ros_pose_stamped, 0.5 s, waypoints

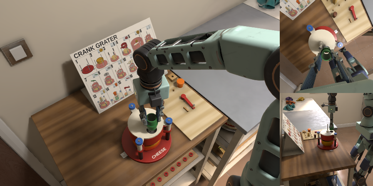R 405 -2 216, 0 0 -100, -34 -94 0, 36. Base. Camera 48 268 889, 54 -35 -77, -59 -81 -5
pose: {position: {x: 0.4047, y: -0.0023, z: 0.2156}, orientation: {x: -0.985, y: 0.174, z: 0.002, w: 0.001}}
gripper: {position: 0.0364}
base: {forward: 0.0000, left: 0.0000, turn_left: 0.000}

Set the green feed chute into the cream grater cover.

pose: {position: {x: 0.4050, y: -0.0019, z: 0.2081}, orientation: {x: -0.985, y: 0.174, z: 0.002, w: 0.001}}
gripper: {position: 0.0312}
base: {forward: -0.0001, left: -0.0001, turn_left: 0.000}
